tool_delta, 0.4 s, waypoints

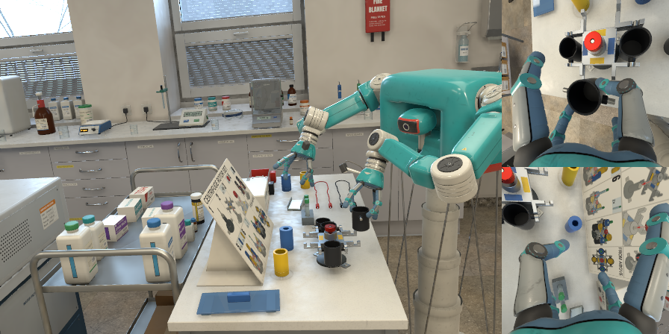R 105 468 1450, -41 85 -31, -60 0 80, 64, tips 0 -39 123, 96 0 108, 0 38 123, -90 0 114. L 282 524 1267, -40 86 -32, -62 1 79, 44, tips 0 28 123, 75 0 122, 0 -29 123, -76 0 121. Base. Camera 679, -2 28 96, 100 8 0

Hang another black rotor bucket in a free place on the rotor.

R500500500500500500499t500500500i500500500m500500500r497500497 L495508548505501493485t500481492i500500500m500527487r500500500 B500500500
